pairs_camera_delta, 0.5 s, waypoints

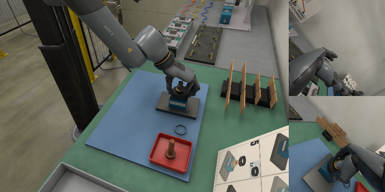R 127 -18 637, 4 72 70, 99 5 -11, 49, tips 16 14 124, 26 79 125, 6 79 125, -14 43 56. L 90 -577 926, -6 56 -82, -100 -2 6, 96, tips 17 13 122, 29 -106 124, 6 -107 125, -18 -107 121. Base. Camera 1379, -3 -72 -69

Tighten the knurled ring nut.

R: position x=+0 y=+0 z=+0 rotation rx=+2.0 ry=+41.6 rz=+39.8 grip=-14 thumb thumb_x=+4 thumb_y=+31 thumb_z=-7 index index_x=-1 index_y=-17 index_z=-3 middle middle_x=+0 middle_y=-16 middle_z=-4 ring ring_x=+0 ring_y=+0 ring_z=+0 | L: position x=+0 y=+0 z=+1 | base forward=+0 left=+0 turn_left=+0.0
